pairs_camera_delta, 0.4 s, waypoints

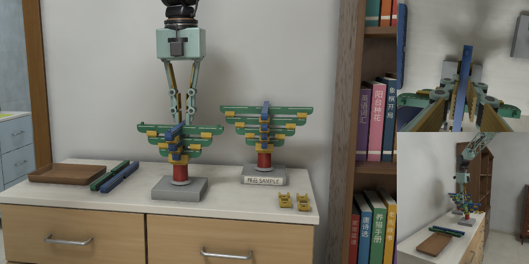R -41 -39 1120, 2 98 19, 98 2 -20, 15. Camera 378, -1 -98 -19

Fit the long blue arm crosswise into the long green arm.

position x=+0 y=-1 z=+0 grip=+15
